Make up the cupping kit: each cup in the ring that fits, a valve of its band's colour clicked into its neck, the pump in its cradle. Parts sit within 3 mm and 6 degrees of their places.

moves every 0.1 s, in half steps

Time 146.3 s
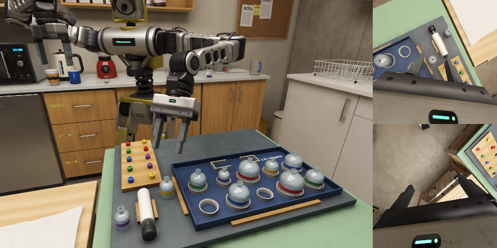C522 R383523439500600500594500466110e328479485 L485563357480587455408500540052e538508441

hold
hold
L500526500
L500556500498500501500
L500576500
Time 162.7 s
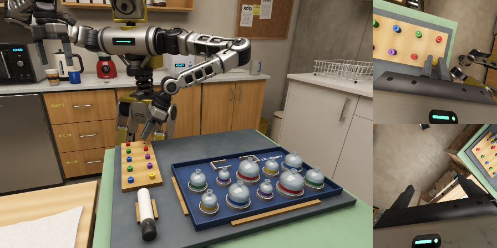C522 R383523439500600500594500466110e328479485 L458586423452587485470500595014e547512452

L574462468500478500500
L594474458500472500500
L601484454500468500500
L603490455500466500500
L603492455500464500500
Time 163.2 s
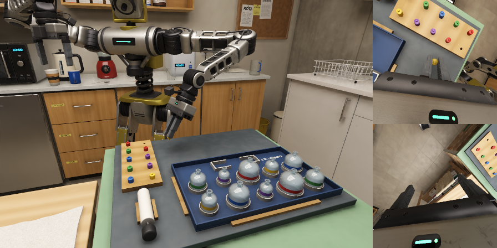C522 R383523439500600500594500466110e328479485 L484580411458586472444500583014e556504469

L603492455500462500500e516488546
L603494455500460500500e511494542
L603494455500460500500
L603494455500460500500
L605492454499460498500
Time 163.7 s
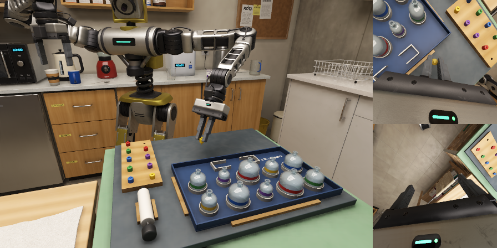C522 R383523439500600500594500466110e328479485 L512578399471586459418499557014e559502480

L605494454499460498500
L604494457500460500500
L604494457500462500500
L604496457499464498500
L603496455499466498500
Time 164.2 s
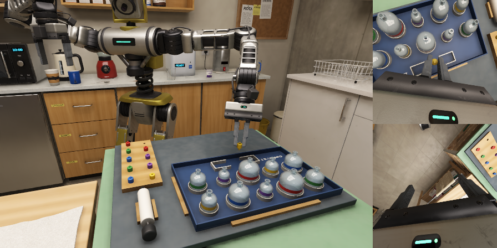C522 R383523439500600500594500466110e328479485 L541577387488586451403500524014e559501480

L603496455500468500500
L598498458500472500500
L577500468499482498500
L551502479499492498500
L524502490
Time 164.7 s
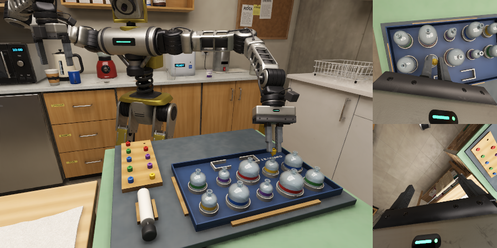C522 R383523439500600500594500466110e328479485 L561576378496586450400500507014e557503473

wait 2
L500500500
hold
L498506501
L497510499
L498514501
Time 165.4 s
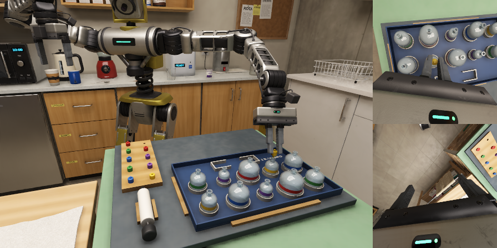C522 R383523439500600500594500466110e328479485 L561578378496586450400500507014e557503472

L501516502
L501518502
L500524504
L501528506
L501526506
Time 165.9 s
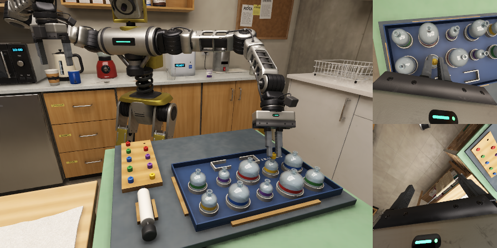C522 R383523439500600500594500466110e328479485 L561580378496585448400500507014e557504471

L501506502
L500494500
L501496497
L501500497
hold
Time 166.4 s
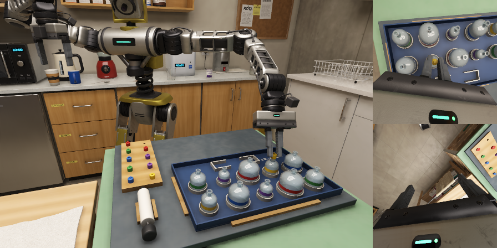C522 R383523439500600500594500466110e328479485 L561580378496586450400500507014e557504471

hold
hold
L498500501500500500516
hold
hold
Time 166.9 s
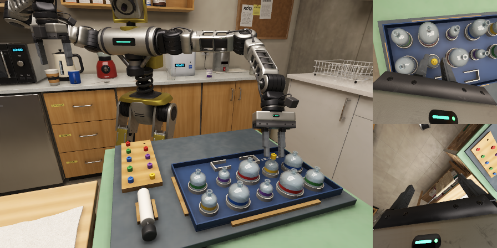C522 R383523439500600500594500466110e328479485 L561580378496586450400500507030e557504471

hold
L496490500
L490472503
L465468511e509496527
L428480524e510498529
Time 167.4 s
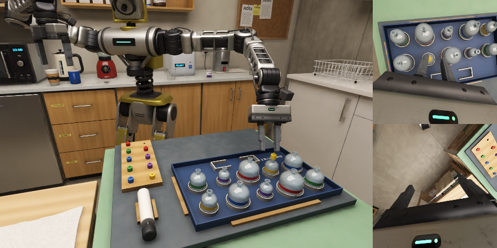C522 R383523439500600500594500466110e328479485 L555575380497586450400500507030e557503474

L404494531
L398504532
L398510535
L398510535
L397510533
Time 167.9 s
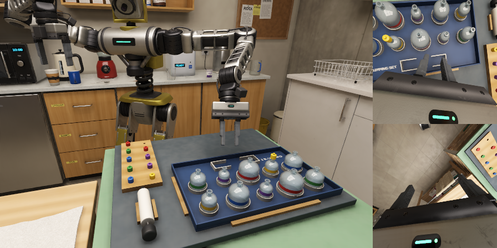C522 R383523439500600500594500466110e328479485 L528577389497586450400500507030e558502478

L397510533
L397510533
L399510534
L399510534
L397510533
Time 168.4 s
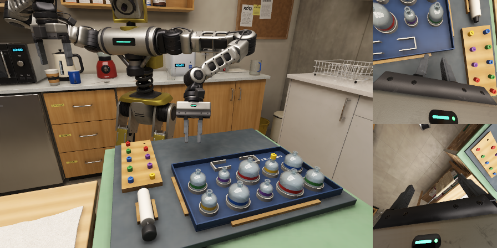C522 R383523439500600500594500466110e328479485 L500579399497586450400500507030e556505469

L397510533
L398512535
L398510535e453530421
L398510532e441530416
L398508532e428530415
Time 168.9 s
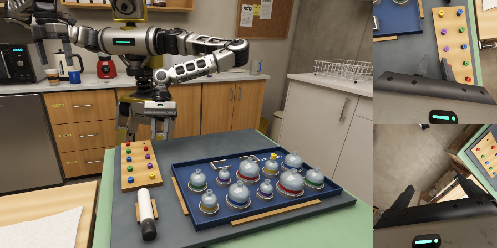C522 R383523439500600500594500466110e328479485 L472582408497586450400500507030e544513449

L398512535
L398510535
L398512535
L412512529
L438514521
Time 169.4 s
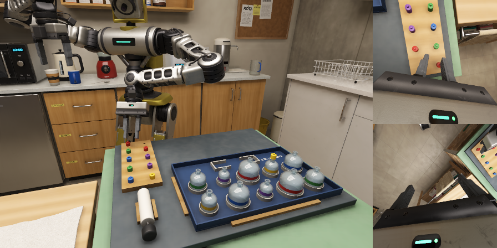C522 R383523439500600500594500466110e328479485 L446585417497586450400500507030e519524430

L466512513
L487506505501500502500
hold
hold
L500516500e495500499
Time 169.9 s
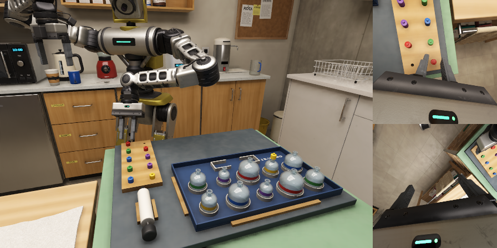C522 R383523439500600500594500466110e328479485 L444587418496587450400500507030e515526429

L498530501
L498528501
L501516502
L501508502
hold
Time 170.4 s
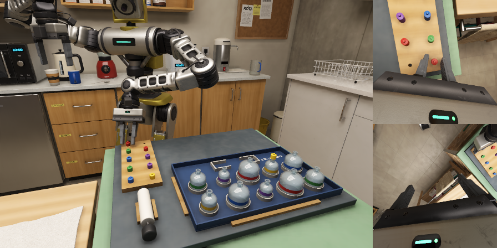C522 R383523439500600500594500466110e328479485 L443592419496587450400500507030e514528429

hold
hold
L500500500500500500470
hold
hold
hold
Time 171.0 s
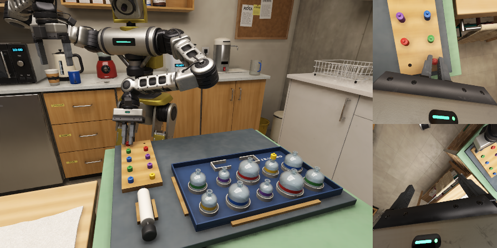C522 R383523439500600500594500466110e328479485 L443592419496587450400500507014e514528429

L500488500
L500466500
L515450491500498500500
L545444478
L571452467500498500500
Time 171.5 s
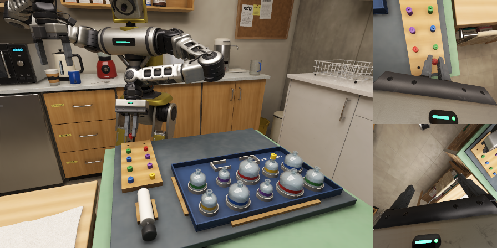C522 R383523439500600500594500466110e328479485 L450581415497587450400500506014e519523430

L586466461500496500500
L591478458e582456556
L592484455499496498500
L594488454499496498500
L595490456500496500500
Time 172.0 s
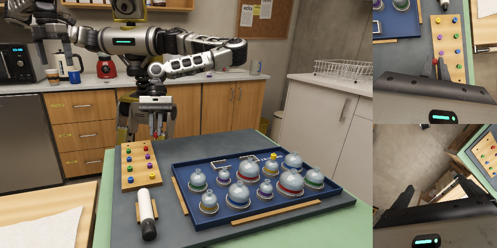C522 R383523439500600500594500466110e328479485 L475576403499587450400500502014e542512445

L595490456500496500500
L595492456500496500500
L595492456500496500500
L595492456500494500500
L593492457
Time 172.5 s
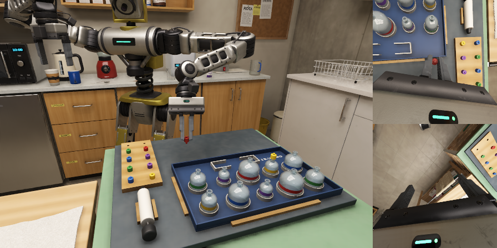C522 R383523439500600500594500466110e328479485 L500573391501587450400500498014e553506462

L593494457499496498500
L595494456499494498500
L595492456
L595492456500496500500
L595494456500496500500
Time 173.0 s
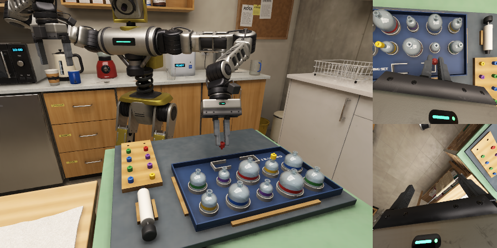C522 R383523439500600500594500466110e328479485 L526572379503587450400500494014e555504468

L595494456500496500500
L593494457500496500500
L593496457499496498500
L595498456499496498500
L592500455500496500500
